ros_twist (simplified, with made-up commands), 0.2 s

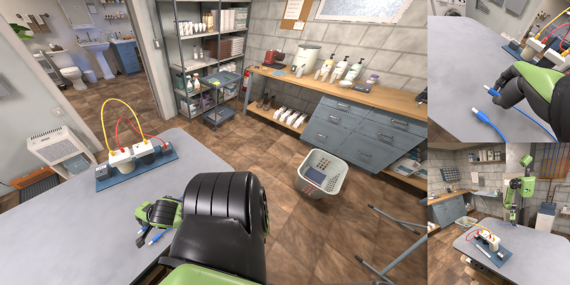R 362 -199 59, 10 16 -98, 92 -40 2, 10, tips 15 33 124, 24 59 125, 5 56 125, -10 43 55. Base. Head -77 44. Camera 67 -81 683, 16 -70 -69, -98 -22 0

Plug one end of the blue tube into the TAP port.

twist: {linear: {x: 0.197, y: 0.046, z: 0.000}, angular: {x: 0.49, y: -0.17, z: -0.52}}
gripper: {position: 0.000}
thumb: {thumb_x: 0.000, thumb_y: 0.000, thumb_z: 0.000}
index: {index_x: 0.000, index_y: 0.000, index_z: 0.000}
middle: {middle_x: 0.000, middle_y: 0.000, middle_z: 0.000}
ring: {ring_x: 0.000, ring_y: 0.000, ring_z: 0.000}
cmd_vel: {linear: {x: 0.000, y: 0.000}, angular: {z: 0.00}}
head: {pan: 0.00, tilt: 0.00}
